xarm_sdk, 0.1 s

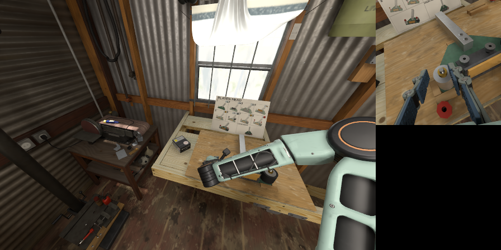R 469 258 129, 79 2 -61, 2 -100 -1, 44. Base. Camera -6 181 688, 69 43 -58, 53 -85 0
arm.set_servo_cartesian([468.6, 257.7, 129.2, -179.2, -52.5, 0.7])
arm.set_gripper_position(268)
base.move(0.0, 0.0, 0.0)

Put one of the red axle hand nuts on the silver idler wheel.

arm.set_servo_cartesian([436.2, 268.2, 114.2, -179.0, -51.8, -8.5])
arm.set_gripper_position(428)
base.move(0.1, 0.0, 0.0)
